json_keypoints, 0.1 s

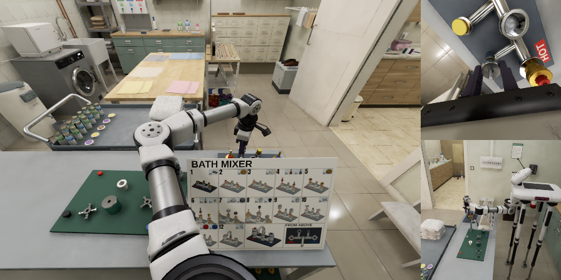R 785 -148 942, 0 0 -100, -92 38 0, 32. Base. Camera 254 0 1462, 75 0 -66, 0 -100 0
{"arm": {"points": [785.0, -147.2, 1062.2, 809.0, -157.5, 942.2, 760.5, -137.5, 942.2]}, "base": [0.0, 0.0, 0.000]}

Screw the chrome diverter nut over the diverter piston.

{"arm": {"points": [785.2, -146.4, 1061.2, 798.9, -165.0, 941.2, 770.6, -128.1, 941.2]}}
